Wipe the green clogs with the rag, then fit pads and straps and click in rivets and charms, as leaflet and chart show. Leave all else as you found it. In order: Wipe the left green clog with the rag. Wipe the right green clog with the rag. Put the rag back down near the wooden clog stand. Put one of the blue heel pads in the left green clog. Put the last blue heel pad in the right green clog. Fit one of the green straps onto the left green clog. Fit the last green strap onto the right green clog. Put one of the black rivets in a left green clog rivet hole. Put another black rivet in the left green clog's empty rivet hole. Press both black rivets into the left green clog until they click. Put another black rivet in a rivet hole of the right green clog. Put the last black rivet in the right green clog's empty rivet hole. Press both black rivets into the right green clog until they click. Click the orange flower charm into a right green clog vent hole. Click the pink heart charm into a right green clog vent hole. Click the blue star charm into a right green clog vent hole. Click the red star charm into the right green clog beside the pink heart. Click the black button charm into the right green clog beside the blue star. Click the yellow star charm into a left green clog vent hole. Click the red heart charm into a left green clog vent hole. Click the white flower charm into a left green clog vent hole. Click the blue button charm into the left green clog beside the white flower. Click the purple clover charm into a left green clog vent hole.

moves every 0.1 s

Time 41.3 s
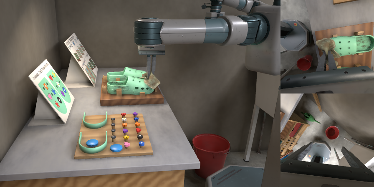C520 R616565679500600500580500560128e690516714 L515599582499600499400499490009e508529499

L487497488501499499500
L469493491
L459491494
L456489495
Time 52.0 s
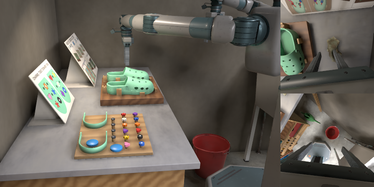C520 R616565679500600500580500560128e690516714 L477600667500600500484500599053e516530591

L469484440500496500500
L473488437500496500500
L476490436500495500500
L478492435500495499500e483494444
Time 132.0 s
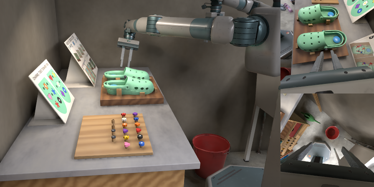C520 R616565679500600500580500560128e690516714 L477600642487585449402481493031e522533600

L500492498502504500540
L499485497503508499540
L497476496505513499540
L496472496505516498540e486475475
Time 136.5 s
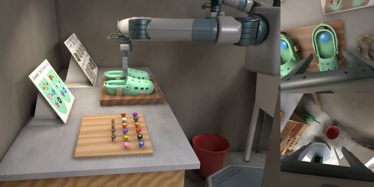C520 R615565679500600500580500560128e690516714 L479605624500600500492500600126e502531542

L502508499
hold
L501499500
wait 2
L501498499500500500460
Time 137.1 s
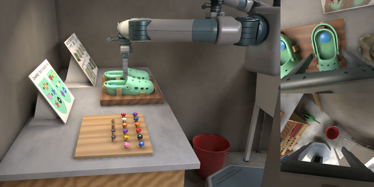C520 R615565679500600500580500560128e690516714 L479606624500600501491499600126e502532541

L501498499500500500460
L501498500500500500460
L501499500500500500460
L501499500500500500460
L501499500500500500460
hold
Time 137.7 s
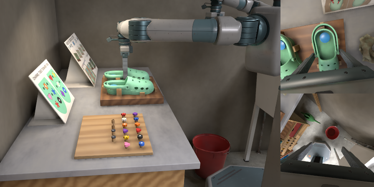C520 R616565678500600500580500560128e690516714 L479606623501600500491500600109e502532541

hold
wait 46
L501499500500500501513
hold
hold
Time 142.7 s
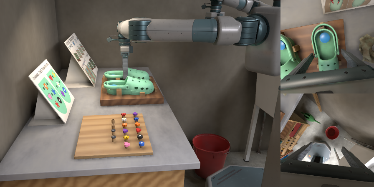C520 R615565679500600500580500560128e690516714 L479606624500600501492500600122e502532541

hold
L502497499
L502488499
L502478499
L501470500
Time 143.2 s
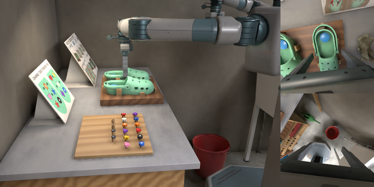C520 R615565679500600500580500560128e690516714 L479602623500600501491499600122e502531541

L501470500
L501478500
hold
hold
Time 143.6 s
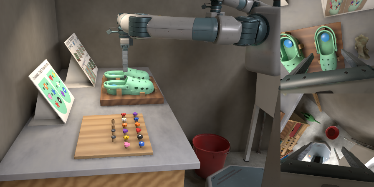C520 R616565679500600500580500560128e690516714 L479596624500600501491499600122e502528541

hold
L501492489500498501460
L501486477499497502460
L500479461499494504460
L500478449499493506460
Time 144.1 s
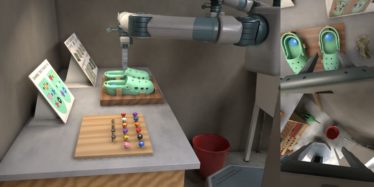C520 R615565679500600500580500560128e690516714 L479592617498600500488500599080e502526535

L500481439499491508460
L499486433498490508477
L499492431498488509500
L499496430497487509500
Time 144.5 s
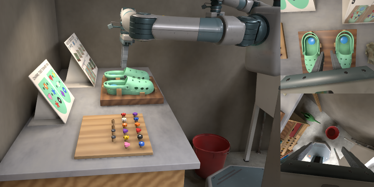C520 R616565678500600500580500560128e690516714 L478587596488599498477499597027e504526514

L500499430496487510500
L500501429496486510500
L499503428495486510500
L499505428495485510500
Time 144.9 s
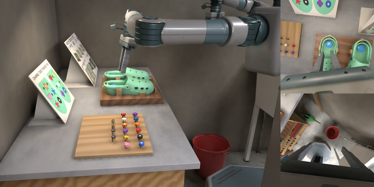C520 R616565678500600500580500560128e691516714 L477588572477597491462499592027e510529494

L499507428494485510500
L499508428493485511500
L499509428493485511500
L500510428492485510500
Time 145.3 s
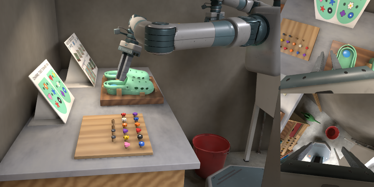C520 R615565678500600500580500560128e691516714 L477591547468592480446500584027e519532478

Re498501500 L500511428492485510500e526509464
L500512429492485509500
L499513429492485509500
L499514429492485508500
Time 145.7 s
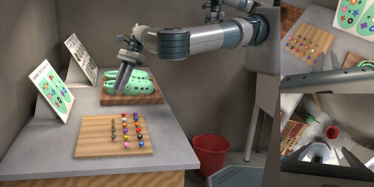C520 R615565678500600500580500560128e690516714 L476595523463586466432500574027e528535465

L499515429491486508500
L499515430491487508500e526503475
L499517430491488507500e525503477
L500519431492488506500e524501479
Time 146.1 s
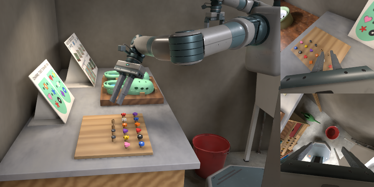C520 R616565678500600500580500560128e690516714 L475601499462579452421500562027e538536456

L500520435493489505500e522498481
L500520441494491505500e519499485
L500518451495493504500
L500514463496495503500
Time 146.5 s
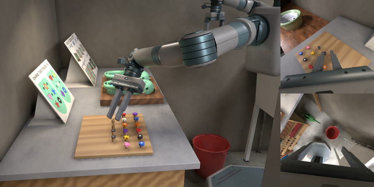C520 R616565678500600500580500560128e690516714 L475609478464573441415500552027e545536450

L500508478
L501503490
hold
hold
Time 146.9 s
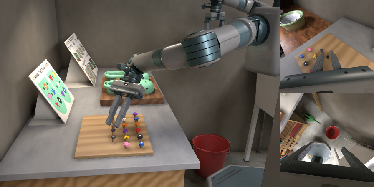C520 R615565679500600500580500560128e690516714 L475611473465571439414500550027e546535449

hold
L502504500
L502509500
L502512500
L502510500
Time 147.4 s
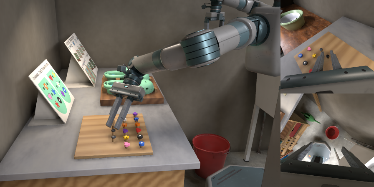C520 R615565678500600500580500560128e690516714 L475614473464571439414500550027e546535450

L502506500
hold
hold
L501499500
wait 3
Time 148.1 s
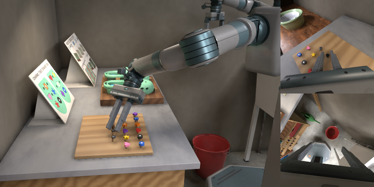C520 R615565678500600500580500560128e690516714 L475616473464571439414500550027e545535450

L501499499500499500473
hold
hold
hold
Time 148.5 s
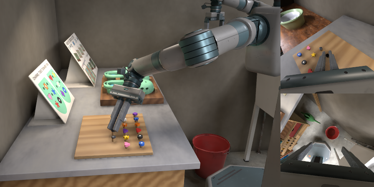C520 R615565678500600500580500560128e690516714 L475616473465571439413500549015e545535450

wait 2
L501497501
L502491502
L502484505501500499500e503504498
L504480514505498497500e501504499
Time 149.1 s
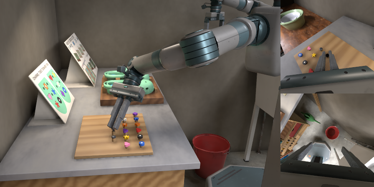C520 R615565678500600500580500560128e690516714 L475613474466572439413500550015e545535450

L505479525510496495500e497504502
L506482535515493492500e491505507
L506485540517492491500e488505509
L506489542519492491500e488507510
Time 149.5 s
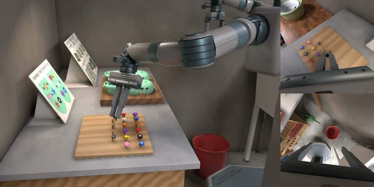C520 R616565679500600500580500560128e691516714 L476607485476584450410500543015e544537451

L507492541520492491500
L507493539521492491500
L507494537521491492500
L507495536521491493500
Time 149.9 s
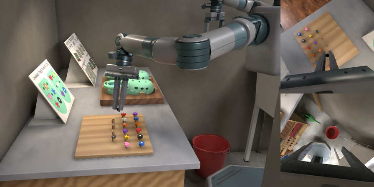C520 R616565678500600500580500560128e690516714 L478605499489595470406500534015e541539454

L506495535521492493500
L506496534521492494500
L506496534521492494500
L506497534522491495500e502509499
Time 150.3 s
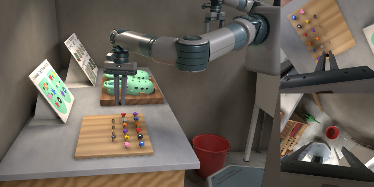C520 R615565678500600500580500560128e691516714 L480604510499600493403500524015e541540454

L506497534522492495500e504512498
L506497534522492496500
L506497534522492496500
L507498534522491497500
